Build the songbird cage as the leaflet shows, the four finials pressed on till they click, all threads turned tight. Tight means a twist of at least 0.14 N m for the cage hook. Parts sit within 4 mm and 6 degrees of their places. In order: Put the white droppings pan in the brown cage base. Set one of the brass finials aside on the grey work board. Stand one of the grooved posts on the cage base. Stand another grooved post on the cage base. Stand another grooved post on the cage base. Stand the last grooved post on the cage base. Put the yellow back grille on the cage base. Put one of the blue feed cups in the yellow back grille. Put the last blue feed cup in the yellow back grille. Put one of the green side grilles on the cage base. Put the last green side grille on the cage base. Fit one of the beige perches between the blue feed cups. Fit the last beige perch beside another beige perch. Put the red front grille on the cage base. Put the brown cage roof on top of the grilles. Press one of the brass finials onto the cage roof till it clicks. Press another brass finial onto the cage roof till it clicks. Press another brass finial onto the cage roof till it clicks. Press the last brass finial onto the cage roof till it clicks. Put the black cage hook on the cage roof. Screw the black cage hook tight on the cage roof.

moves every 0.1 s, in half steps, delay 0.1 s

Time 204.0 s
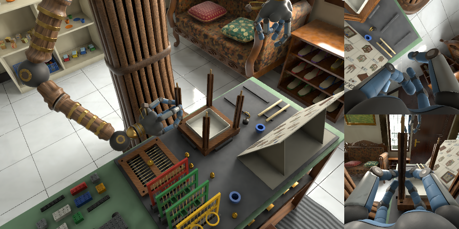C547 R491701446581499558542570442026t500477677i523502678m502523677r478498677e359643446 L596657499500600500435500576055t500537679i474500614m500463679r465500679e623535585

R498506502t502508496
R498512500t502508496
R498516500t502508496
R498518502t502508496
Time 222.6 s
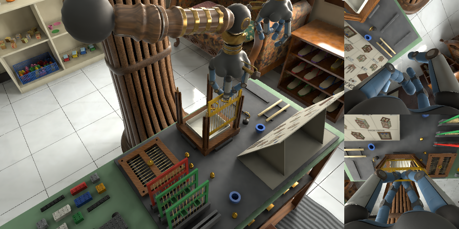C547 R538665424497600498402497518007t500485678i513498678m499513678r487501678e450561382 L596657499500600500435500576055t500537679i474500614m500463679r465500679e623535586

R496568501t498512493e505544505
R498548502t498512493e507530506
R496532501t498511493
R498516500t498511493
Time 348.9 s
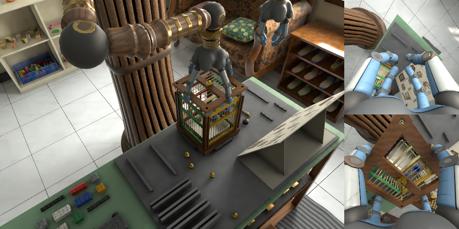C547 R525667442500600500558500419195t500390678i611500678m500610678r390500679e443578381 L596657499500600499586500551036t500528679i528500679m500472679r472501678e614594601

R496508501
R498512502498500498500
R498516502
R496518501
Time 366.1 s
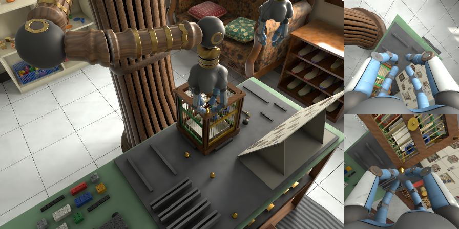C547 R520661408501600500574500433032t500474678i526500678m500526678r475500678e421573378 L596657499500600499586500551036t500528679i528500679m500472679r472501678e614594602

R501546445500528500500
R501568445500528500500e503538507
R501580447500522500500e507538508
R500584449498516500500
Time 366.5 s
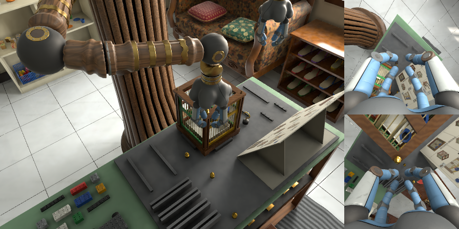C547 R521670396500600501559501419030t500475678i525500679m500525679r475500679e420579379 L596657499500600499586500551036t500528679i528500679m500472679r472501678e614594601

R500586451498510500500
R500588453e514546513
R500588453e518544514
R501582455498502498500e519542514
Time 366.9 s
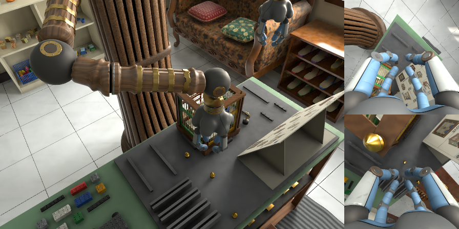C547 R522689385499600501552501415030t500475678i525500679m500525679r475500679e422589381 L596657499500600499586500551036t500528679i528500679m500472679r472501678e614594602

R502570462e520536512
R500556469
R498536481
R498520491
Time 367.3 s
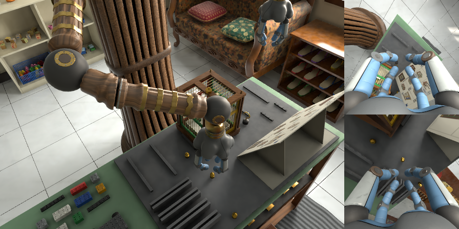C547 R522706376500600501551501414030t500475678i525500679m500525679r475500679e425597384 L596657499500600499586500551036t500528679i528500679m500472679r472501678e614594602

R499508496
R498502500498500500500
hold
hold
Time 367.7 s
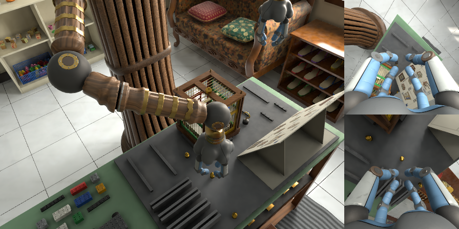C547 R522709375500600500551500414030t500475678i525500679m500525679r475500679e426599385 L596657499500600499586500551036t500528679i528500679m500472679r472501678e614594602

R499504504
R501514506
R501532513
R502548519e519526514
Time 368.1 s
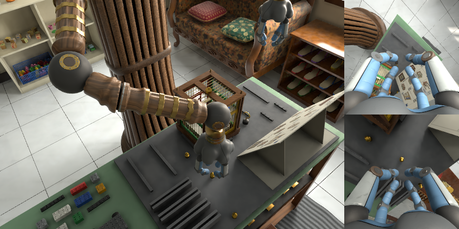C547 R523710375500600500551500414030t500475678i525500679m500525679r475500679e427600385 L596657499500600499586500551036t500528679i528500679m500472679r472501678e614594602

R503560523e523532517
R503566523e524538521
R504564521e524538521
R499552514e521532519
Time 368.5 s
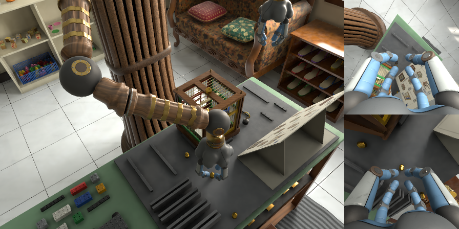C547 R524723380500600500551500414030t500475678i525500679m500525679r475500679e431607389 L596657499500600500586500551036t500528679i528500679m500472679r472501678e614594602

R498538508e515524515
R499524504e512516511
R498512502
R498504502
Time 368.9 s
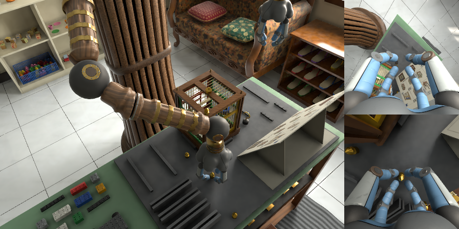C547 R525733382500600500551500414030t500475678i525500679m500525679r475500679e434612392 L596657499500600499586500551036t500528679i528500679m500472679r472501678e614594602

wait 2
Rt500502500i497500500m500498500r502500500
Rt500504500i495500500m500495500r505500500
Ri495500500
Rt500504500i495500500m500495500r505500500
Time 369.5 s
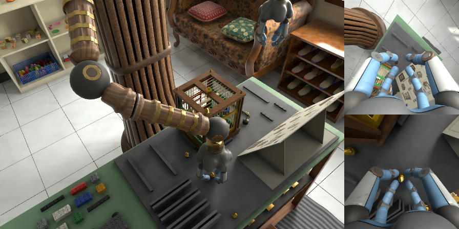C547 R525733382500600500551500414027t500477678i523500679m500523679r477500679e434612392 L596657499500600499586500551036t500528679i528500679m500472679r472501678e614594602

Rt500504501i495500500m500495500r505500500
Rt500504501i495500500m500495500r505500500
Rt500505500i494500500m500495500r505500500
Rt500506500i494500500m500494500r506500500
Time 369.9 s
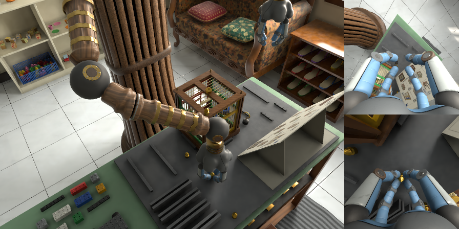C547 R525733382500600500551500414016t500482679i517500679m500517679r482500679e434612392 L596657499500600499586500551036t500528679i528500679m500472679r472501678e614594602

Rt500502499i498500499m500498499r502500499
Rt500515491i478500486m500478486r522500486
Rt500528479i460500467m500460467r540500467
Rt500536471i450500453m500451453r550500453
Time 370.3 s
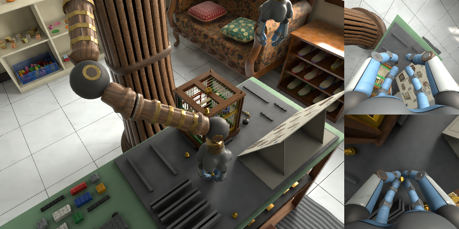C547 R525733382500600500551500414011t500484679i515500679m500515679r484500679e434612392 L596657499500600499586500551036t500528679i528500679m500472679r472501678e614594602

Rm500452455r548500455
Rt500534473i452500455
R498492502
R502480502
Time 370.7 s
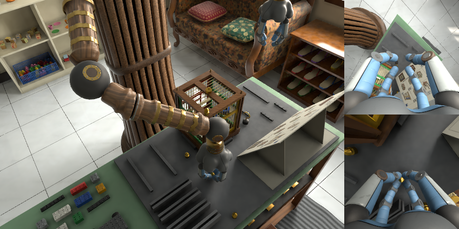C547 R525733382500600500551500414008t500486678i513501678m500514678r486500678e434612392 L596657499500600499586500551036t500528679i528500679m500472679r472501678e614594602

R507466504
R517450508
R526438512e521468488
R539428518500498500500e531462488
